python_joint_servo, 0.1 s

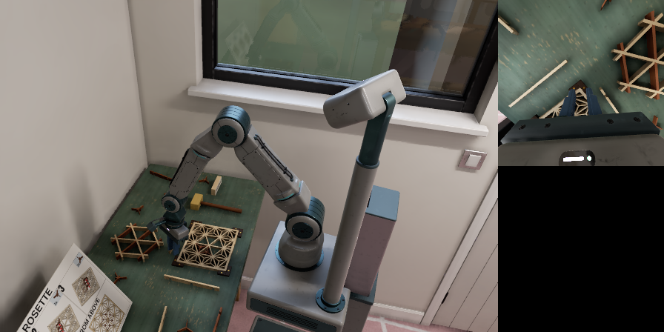R joints -6 35 5 120 7 22 -62, 494 95 929, 4 10 -99, 91 -42 0, 20. Torso joints 614. Base. Camera -64 968 2064, 25 -76 -59, -94 -35 5
arm.servo_j([-0.101, 0.614, 0.082, 2.095, 0.118, 0.378, -1.076])
arm.gripper.move(0.020)
torso.move(0.614)
base.move(0.000, 0.000, 0.000)

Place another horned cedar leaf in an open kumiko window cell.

arm.servo_j([-0.085, 0.673, 0.149, 1.977, 0.102, 0.432, -1.184])
